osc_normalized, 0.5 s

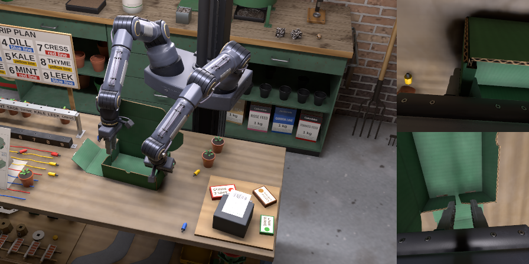R 634 -63 918, 12 2 -99, 98 16 12, 27. L 579 146 845, -41 -7 -91, 17 -99 0, 10. Base. Camera 1687 820 2160, -69 -33 -65, -46 89 4

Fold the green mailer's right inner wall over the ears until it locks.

[-0.003, -0.113, 0.118, 0.048, 0.188, -0.424, 1.00, -0.031, 0.033, 0.012, -0.001, -0.008, 0.001, 1.00, 0.000, 0.000, 0.000]
